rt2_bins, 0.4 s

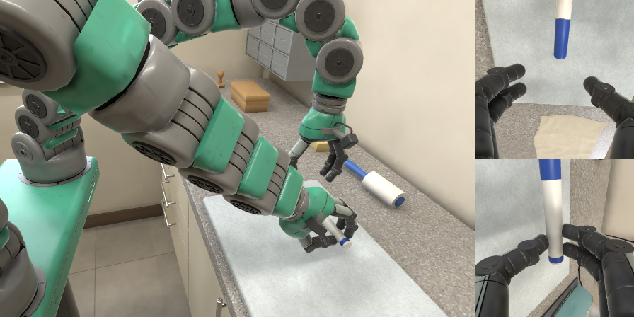R 667 -256 92, 74 13 -66, 65 11 75, 11, tips 0 -14 144, 12 14 146, -12 14 146. L 658 -132 137, 0 0 -100, -98 -17 0, 64, tips 0 41 146, 12 -40 147, -12 -40 147. Camera 379 -620 487, 21 83 -52, 98 -19 8

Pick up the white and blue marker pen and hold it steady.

0 132 131 130 133 92 127 255 128 128 128 128 128 128 128 128 128 130 118 127 127 126 128 126 128 128 128 128 128 128 128 128 128
